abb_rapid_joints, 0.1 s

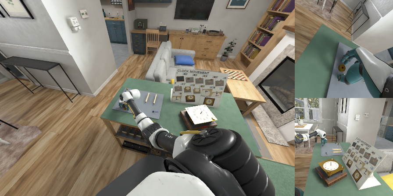R joints 31 2 68 20 -66 -30, 602 -199 24, 0 0 -100, 89 45 0, 37, tips 15 21 124, 24 73 126, 6 73 125, -10 40 66, -21 39 60. Torso joints 444. Base. Head -35 46. Camera 58 -50 698, 57 -40 -72, -58 -81 0
MoveAbsJ [31.4,2.2,67.9,19.6,-66.5,-30.2], vmax, fine, tool0;
g_MoveTo 37.3;
Set_thumb [14.7,20.6,124.4];
Set_index [23.7,73.0,125.6];
Set_middle [6.4,72.7,125.3];
Set_ring [-9.6,40.2,66.3];
Set_little [-21.1,38.8,59.8];
Set_torso [444.0];
Set_base [0.0,0.0,0.0];
Set_head [-35.5,45.8];

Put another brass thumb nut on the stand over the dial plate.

g_MoveTo 26.7;
Set_thumb [14.7,25.5,124.4];
Set_index [23.7,67.1,125.6];
Set_middle [6.4,67.7,125.3];
Set_ring [-9.7,40.4,65.7];
Set_little [-21.3,39.2,59.4];
